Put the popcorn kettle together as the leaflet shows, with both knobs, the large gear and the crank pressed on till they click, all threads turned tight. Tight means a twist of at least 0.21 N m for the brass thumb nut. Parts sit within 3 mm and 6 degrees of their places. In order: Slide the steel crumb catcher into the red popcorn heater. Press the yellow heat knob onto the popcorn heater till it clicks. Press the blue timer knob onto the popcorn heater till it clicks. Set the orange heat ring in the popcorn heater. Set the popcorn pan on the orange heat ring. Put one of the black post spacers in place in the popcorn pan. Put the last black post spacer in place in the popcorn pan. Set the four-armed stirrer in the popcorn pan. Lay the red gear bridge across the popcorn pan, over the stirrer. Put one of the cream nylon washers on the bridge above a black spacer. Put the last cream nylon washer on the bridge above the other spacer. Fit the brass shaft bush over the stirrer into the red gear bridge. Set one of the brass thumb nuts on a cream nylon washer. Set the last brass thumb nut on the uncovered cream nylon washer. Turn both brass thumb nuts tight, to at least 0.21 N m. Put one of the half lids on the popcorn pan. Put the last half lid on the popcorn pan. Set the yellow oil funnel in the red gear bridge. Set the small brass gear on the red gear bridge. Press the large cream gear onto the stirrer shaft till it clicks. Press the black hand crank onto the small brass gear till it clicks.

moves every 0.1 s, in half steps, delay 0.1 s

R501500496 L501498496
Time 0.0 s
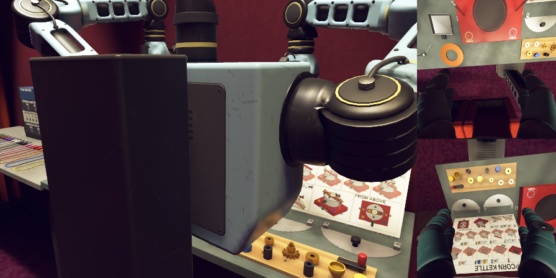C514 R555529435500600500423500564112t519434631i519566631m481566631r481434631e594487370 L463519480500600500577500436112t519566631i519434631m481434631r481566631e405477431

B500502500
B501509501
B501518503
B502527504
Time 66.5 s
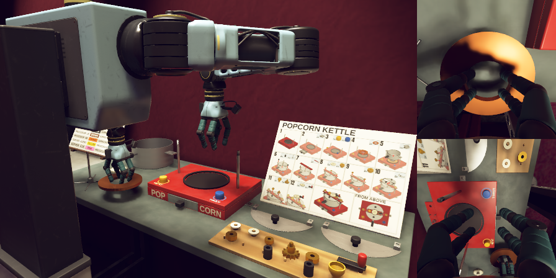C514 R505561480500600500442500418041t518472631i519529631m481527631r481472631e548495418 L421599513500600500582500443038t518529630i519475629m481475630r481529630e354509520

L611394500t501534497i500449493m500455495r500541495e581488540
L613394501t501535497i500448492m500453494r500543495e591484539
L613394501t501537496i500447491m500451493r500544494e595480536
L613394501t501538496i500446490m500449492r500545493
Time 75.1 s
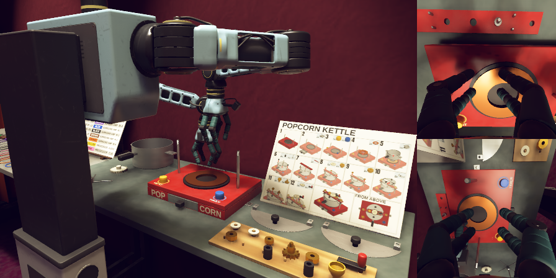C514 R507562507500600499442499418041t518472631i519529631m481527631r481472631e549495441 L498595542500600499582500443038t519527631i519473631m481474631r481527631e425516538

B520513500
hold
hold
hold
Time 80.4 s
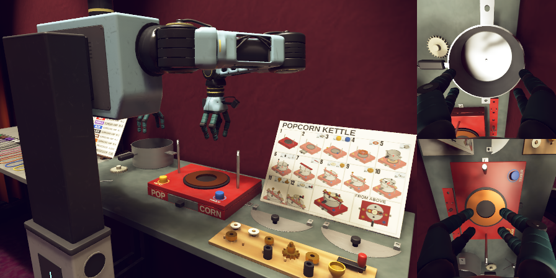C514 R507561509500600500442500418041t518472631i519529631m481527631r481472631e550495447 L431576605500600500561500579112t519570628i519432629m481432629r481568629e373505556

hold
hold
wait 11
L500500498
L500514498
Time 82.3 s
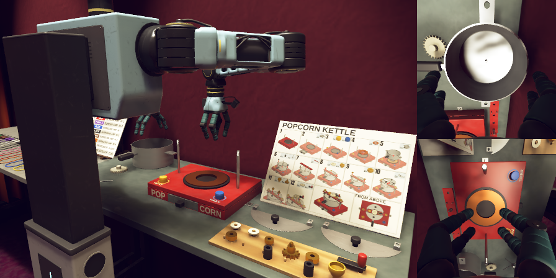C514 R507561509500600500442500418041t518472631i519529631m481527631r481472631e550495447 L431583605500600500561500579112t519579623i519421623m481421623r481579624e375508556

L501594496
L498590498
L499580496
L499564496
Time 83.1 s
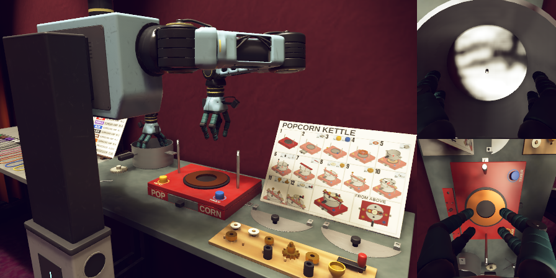C514 R507561509500600500442500418041t518472631i519529631m481527631r481472631e550495446 L431603605499600500561501579112t519579623i519421623m481421623r481579624e383517554

hold
hold
Lt500507496i500493496m500493495r500507495
Lt500516490i500484490m500484489r500516489
Li500485490
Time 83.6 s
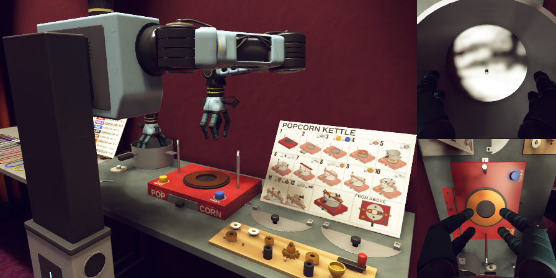C514 R507561509500600500442500418041t518472631i519529631m481527631r481472631e550495447 L431603605499600500561501579112t519586620i519415620m481415620r481586619e383517554

hold
Lt500510491i500489490m500489491r500510492
L500500498500498498500t500512489i500487488m500487489r500511490
Lt500513487i500485486m500485487r500513488
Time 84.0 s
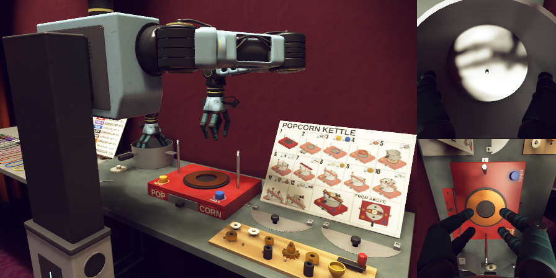C514 R507561509500600500442500418041t518472631i519529631m481527631r481472631e550495447 L431603605499600499561501579112t519586620i519416621m481415621r481586620e383517554

Lt500515485i500483484m500483485r500514486
L500500498502500500500t500516484i500481482m500482483r500516485
R501500496500502500500 L501496496t500517482i500480480m500480480r500517483
R510500491500518500500 L503480494t500519480i500478477m500479478r500519481
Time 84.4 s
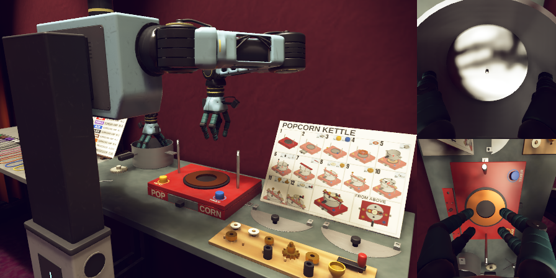C514 R507561509500600500442500419041t518472631i519529631m481527631r481472631e550495447 L431603605499600499561501579112t519586620i519416622m481416622r481586620e383517554

R519502483500538500500 L506458491t500520478i500477474m500477475r500520478
R534502469500566500500 L511438482t500521476i500475472m500475473r500521477
R546502457500588500500 L519424469t499521475i500473469m500473470r500521476
R555504448500608500500 L530418452i500471466m500472467r500522474
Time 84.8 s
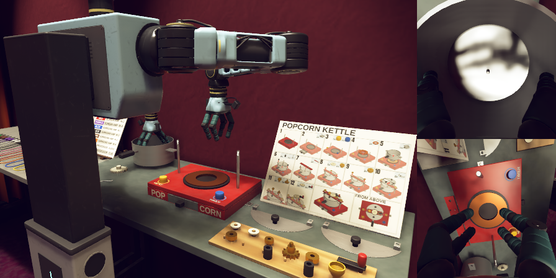C514 R512562505500600500418500443041t518472631i519529631m481527631r481472631e551496441 L433595603500600500561500580112t519588619i519417623m481417623r481588619e379514555

R562504445500620498500 L541416438i500470463m500470464r500523472e483464507
R564506446500626498500 L550414429i500468460m500469461r500523471
R566506446500628498500e508500430 L553414424t500519477i500467457m500467458r500524470
R566506446500628500500e506494426 L556412422498498502500i500466455m500466456r500524469
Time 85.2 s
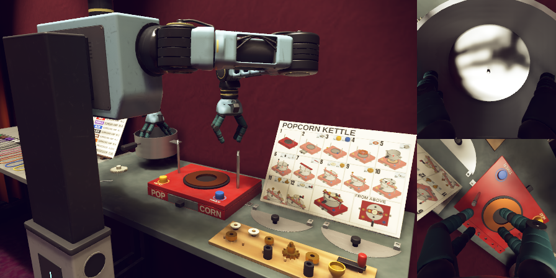C514 R520563498500600500400500497041t518472631i519529631m481527631r481472631e553497430 L440585594500600501560499580112t519588619i519417622m481417622r481588619e376509556

R564506446500628500500 L556412420t500519478i500466454m500466453r500525467
R564506444500628500500 L556412418t500519478i500466453m500466452r500527464
R564506446500628500500 L556412418t500519478i500466452m500466451r500528462
R561506447498622500500 L558412418t500518479i500467452r500529460
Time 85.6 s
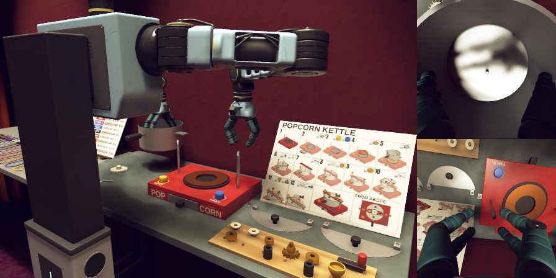C514 R532564490500600500426499567041t518472631i519529631m481527631r481472631e554496418 L449570581499600501559500580112t518585621i519415620m481414620r481585620e377505557

R557506451498614500500 L558414420t500518479i500467451r500530459
R548504457498596500500 L556416420t500518479m500468452r500531458
R538502468500576498500 L556416420498500500500t500518480i500468452r500532457
R524500480500548498500 L556424420t500517481r500532456
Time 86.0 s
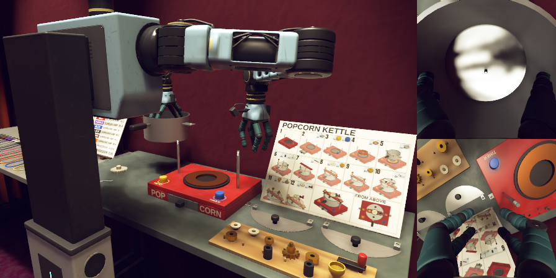C514 R539565484499600500464500593041t518472631i519529631m481527631r481472631e553496410 L457560570499600501559500580112t518584622i519413619m481413619r481584621e381502558

R512500488 L556436420t500517481r500533455
L559454416t500517481r500534453
L561468413498500502500t500517481r500534452
L564482405t500517481r500535450
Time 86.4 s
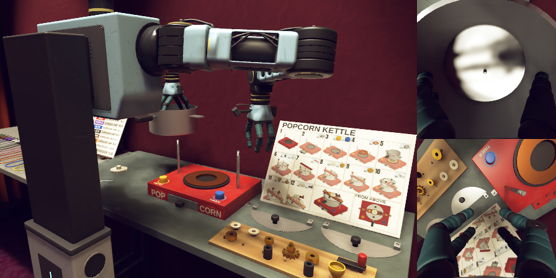C514 R540565483500600500474500597041t518472631i519529631m481527631r481472631e552496408 L466552558499600501559500581112t518583623i519413618m481412618r481583621e390500559

R496500497500500500500 L567488402t500517481e585494492
L570492398498500500500t500517481
R496498497 L572494396t500517481
L572494396t500517481
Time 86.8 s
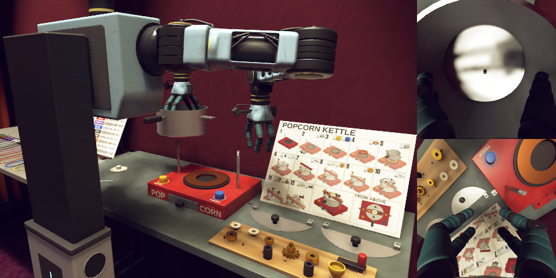C514 R540565483500600500474500597041t518472631i519529631m481527631r481472631e552496408 L479551541499600500558500581112t518583623i519413618m481412618r481583621e403499557

L570496396498500500500t500517481
L567498400t501517481
L565502403t501517481
L556512418t501517481
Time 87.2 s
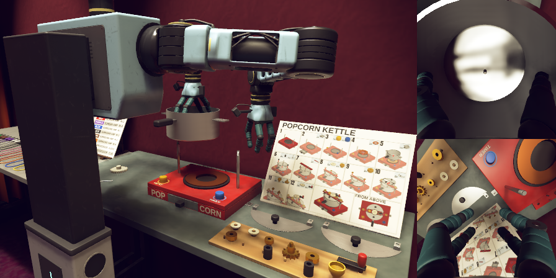C514 R541565483500600500474500597041t518472631i519529631m481527631r481472631e552496408 L489551528498600500558501582112t518583623i519413618m481412618r481583621e417500552

L546522433t501517481
L533536447t501517481
L525552460t501517481
L517570470t501517481
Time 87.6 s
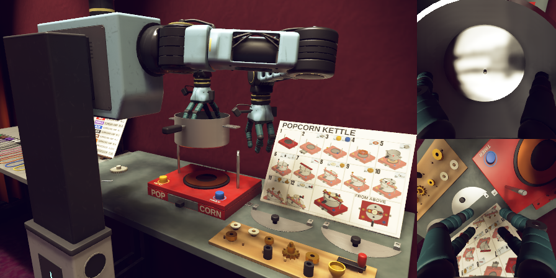C514 R541565483500600500474500597041t518472631i519529631m481527631r481472631e552496408 L496557519498600500558501582112t518583623i519413618m481412618r481583621e425502548

L512584478t501517481
L507580485t501517481
L502566490500498500500t501517481
L499542496t501517481
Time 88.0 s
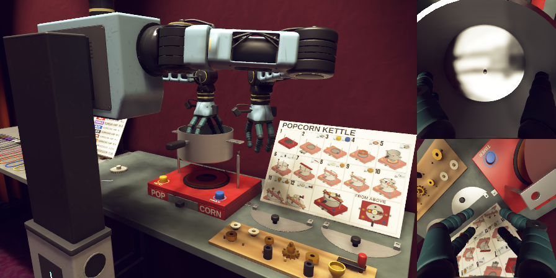C514 R541565483500600500474500597041t518472631i519529631m481527631r481472631e552496408 L498570516499600500558501582112t518583623i519413618m481412618r481583621e428508545

L496520497t501517481
Lt501517481
L496498499t501517481
Lt501517481
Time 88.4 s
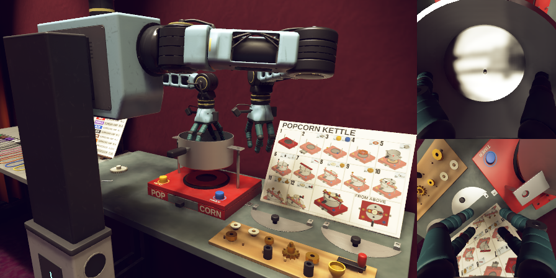C514 R540565483500600500474500597041t518472631i519529631m481527631r481472631e552496408 L498572516499600500557501582112t518583623i519413618m481412618r481583621e428509544

Lt501517481
Lt501517481
Lt501517481
R494498499 Lt501517481
R494498501 Lt501517481
Lt501517481
Lt501517481
Lt502517481
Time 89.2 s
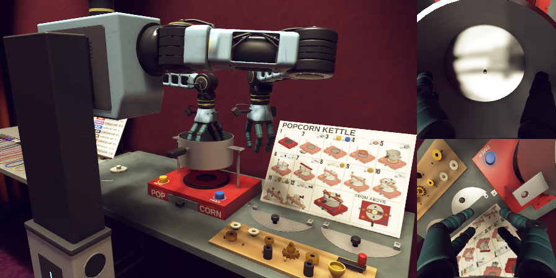C514 R540565483500600500474500597041t518472631i519529631m481527631r481472631e552496408 L498572516499600500557501582112t518583623i519413618m481412618r481583621e428509544

Lt502517481
Lt502517481
Lt502517481
L496494501500500498500t502517481
L495492503501500494500t502517481
L495492505t502517481
L495494503501500496500t502517481
L496498501t502517481
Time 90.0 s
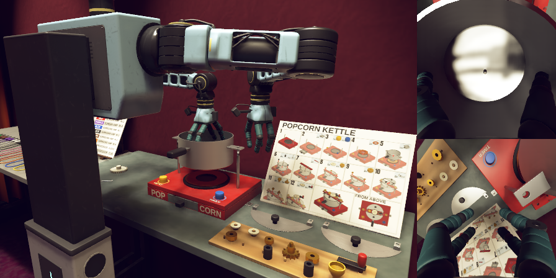C514 R540565483500600500474500597041t518472631i519529631m481527631r481472631e552496408 L498572516501600501557499582112t518583623i519413618m481412618r481583621e426509545

L498504500t502517481
L498508500t502517481
L498510500t502517481
L496510499t502517481
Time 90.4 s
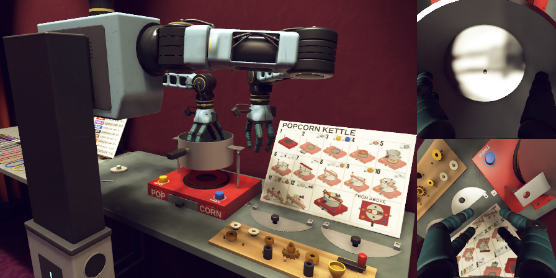C514 R540565483500600500474500597041t518472631i519529631m481527631r481472631e552496408 L498573516501600501557498582112t518583623i519413618m481412618r481583621e426510545

L496510499t502517481
L496506499t502517481
L496502499t502517481
Lt502517481
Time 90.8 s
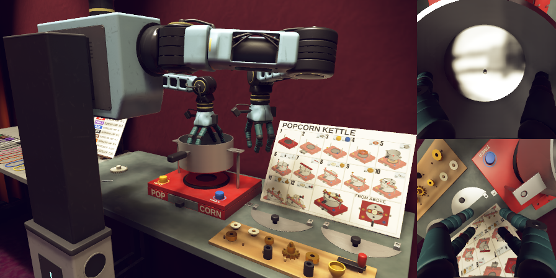C514 R540565483500600500474500597041t518472631i519529631m481527631r481472631e552496408 L498575517501600501557498582112t518583623i519413618m481412618r481583621e426511545

Lt502517481
Lt502517481
Lt502517481
Lt502517481
L496500499t502517481
L496510499t502517481
L496524499t502517481
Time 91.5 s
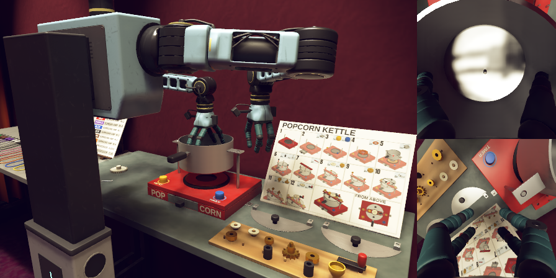C514 R540565483500600500474500597041t518472631i519529631m481527631r481472631e552496408 L498576517501600501557498582112t518583623i519413618m481412618r481583621e426511545

L496536497t502517481
L496544497t502517481
L496546499t502517481
L498540500t503517481
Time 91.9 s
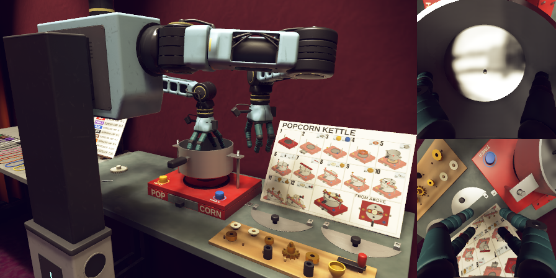C514 R540565483500600500474500597041t518472631i519529631m481527631r481472631e552496408 L498583517501600501557498582112t518583623i519413618m481412618r481583621e427514543

L496530499t503517481
L496518499t503517481
L496508499t503517481
Lt503517481
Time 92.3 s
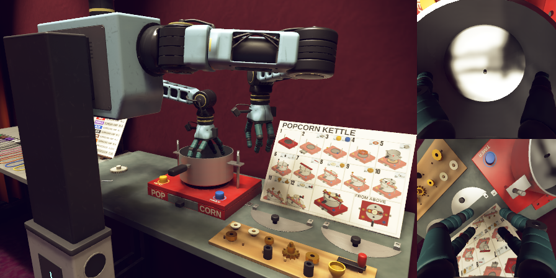C514 R540565483500600500474500597041t518472631i519529631m481527631r481472631e552496408 L498588517501600501557498582112t518583623i519413618m481412618r481583621e427516542

Lt503517481
Lt503517481
Lt503517481
Lt503517481
Lt500510491i500494496m500494496r500510493
Lt500504496i500501501m500501501r500503498
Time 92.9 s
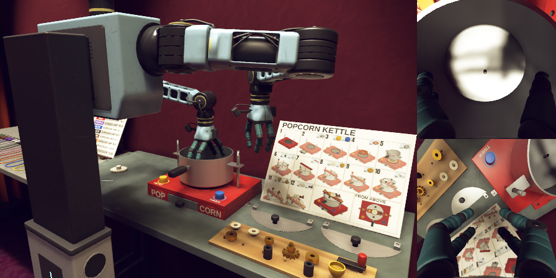C514 R540565483500600500474500597041t518472631i519529631m481527631r481472631e552496408 L498588517501600501557498582112t518583623i519413619m481412618r481583621e427516542

Lt500494503i500511508m500511508r500493505
R496498499 Lt500485508i500518510m500518510r500485508
Lt500482510i500519511m500519511r500482510
Lt500488506i500513507
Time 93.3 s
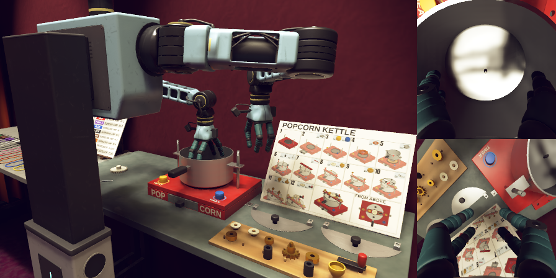C514 R540565483500600500474500597041t518472631i519529631m481527631r481472631e552496408 L498587516501600501557499582112t518569630i519429629m481429629r481571629e427516542

Li500507503m500507503
Lr500497501
hold
R496502487500508500500t500503499i500495499m500496499r500505499 L496488499
R495512467500520500500t500510497i500484496m500484496r500517495 L496468499
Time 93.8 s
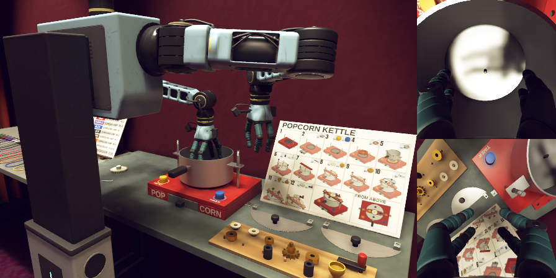C514 R540565483500600500474500597040t518472631i519529631m481527631r481472631e552496408 L498588516501600501557499582112t518567631i519434631m481434631r481566631e427516542

R494526438500540500500t500504499i500493499m500493499r500507498 L496444499
R491538407500558500500t500511497i500483495m500483495r500518494 L494420501500498500500
R491548385500574500500t500496502i500506502m500507502r500492502 L485412504500492500500
R489554368500584500500t500496502r500491503 L472420510500486500500
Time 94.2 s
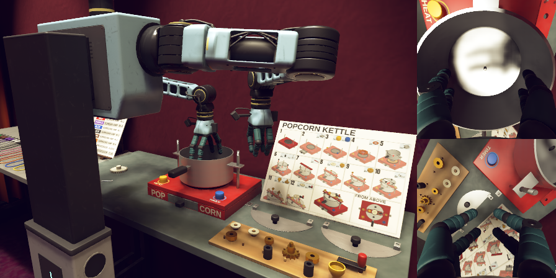C514 R540570471500600500500500600017t518481629i519515628m481514628r481487628e549496397 L497578517502600501556498583112t518566631i519434631m481434631r481566631e426512545

R488558362500588500500 L450436520500474500500
R489558358500590500500e429478389 L426454530500460500500
R487560358498592500500e422476396 L402468540498446502500e448496530
R489558358498592500500 L385478548498436502500e393494547
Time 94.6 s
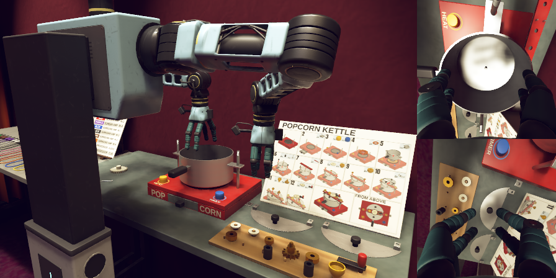C514 R539579450500600501546499589033t518475631i519524631m481525631r481475631e539493379 L488569520502600501541498591112t518566631i519434631m481434631r481566631e417509551

R489558358498592500500 L373482554498430502500
R487560356500592500500 L365484555498426500500
R489560358500590500500 L363484556498424502500
R488558362500588500500e425472451 L363484556498424502500
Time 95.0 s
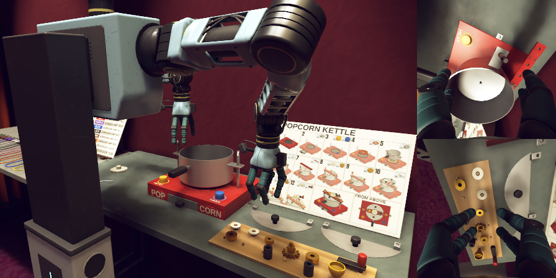C514 R538589428500600501582500557033t518475631i519525631m481525631r481475631e526488367 L469566529502600501505499600112t518566631i519434631m481434631r481566631e397508557

R490550377498578500500e436480461 L363484556497424504500
R493542397498566500500e446488469 L363486554497424504500
R494528428498546500500 L367486553497426504500
R495516457500528500500 L374486552499428504500
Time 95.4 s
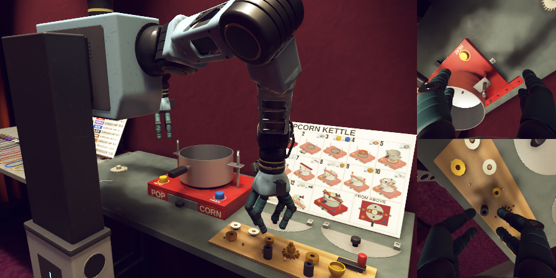C514 R537596412500600500597500525033t518475631i519525631m481525631r481475631e517486362 L452564536502600500470500596112t518566631i519434631m481434631r481566631e374505556

L389488546499436504500
L407490537499448504500
L433492525500464502500
L461496514500478502500
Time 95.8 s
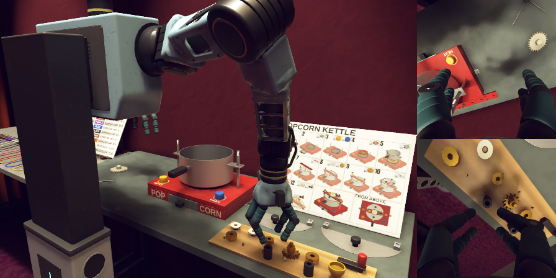C514 R537597409500600501599500516033t518475631i519525631m481525631r481475631e516486361 L435562543500600500441500581112t518566631i519434631m481434631r481566631e358502551

hold
hold
hold
hold
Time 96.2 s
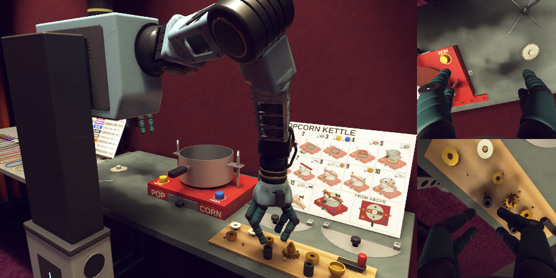C514 R537597409500600500599500516033t518475631i519525631m481525631r481475631e516486361 L432562544500600500436500577112t518566631i519434631m481434631r481566631e356501550

hold
L496498499
R500500500 L496500501
L496500501
hold
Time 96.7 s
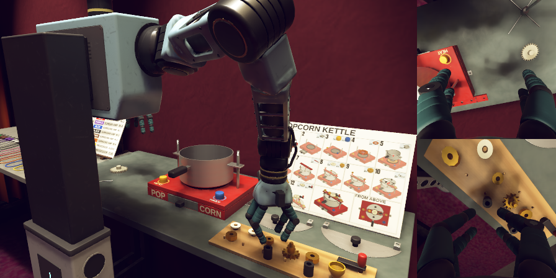C514 R537597409500600500599500517033t518475631i519525631m481525631r481475631e516486361 L432562544500600500436500577112t518566631i519434631m481434631r481566631e356501550

hold
hold
R500518498
R500538498498498500500e537514518
R502558498e560520532
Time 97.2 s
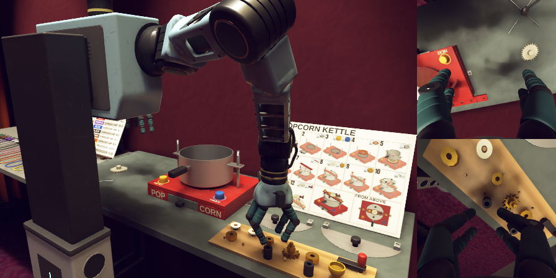C514 R537599409500600500599500517033t518475631i519525631m481525631r481475631e518487362 L431562544500600500436500577112t518566631i519434631m481434631r481566631e356501550

R502566498e570520542
R500562498e564518541
R498550498e551518537
R498532498
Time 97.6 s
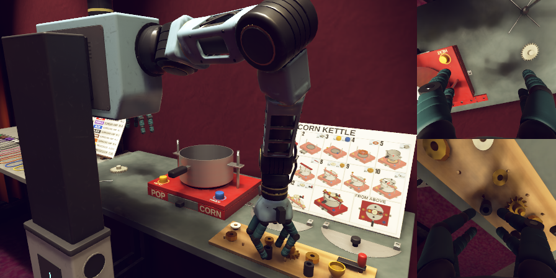C514 R538609409500600500598500517033t518475631i519525631m481525631r481475631e528490368 L432562544500600500436500577112t518566631i519434631m481434631r481566631e356501550

R498516498500500498500
hold
hold
hold
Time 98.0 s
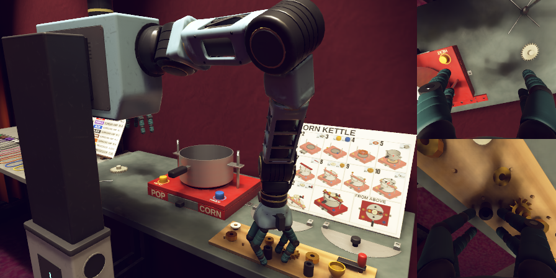C514 R537611409500600500599500517033t518475631i519525631m481525631r481475631e529491370 L432562544500600500436500577112t518566631i519434631m481434631r481566631e356501550

hold
Rt500506500i500494500m500495500r500506500
R498500500t500510500i500490500m500490500e505498505
Rt500505500i500495500e509494508
Rt500505500i500495500m500495500r500506500
